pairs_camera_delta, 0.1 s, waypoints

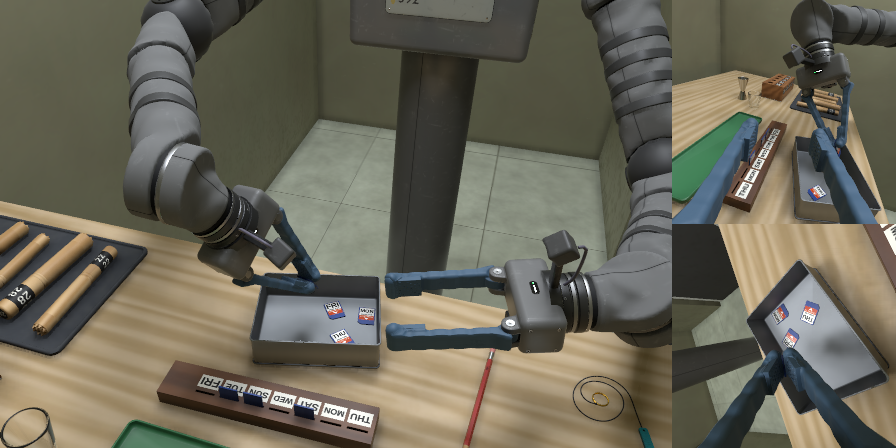R -42 73 756, 50 46 74, -42 87 -26, 1. L 70 94 620, -99 6 12, 5 -61 79, 60. Camera 613, 0 -79 -61

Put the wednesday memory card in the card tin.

R: position x=+0 y=+20 z=+17 rotation rx=-1.0 ry=-0.5 rz=+0.3 grip=-1 | L: position x=+0 y=+0 z=+1 rotation rx=-0.2 ry=+0.3 rz=+0.1
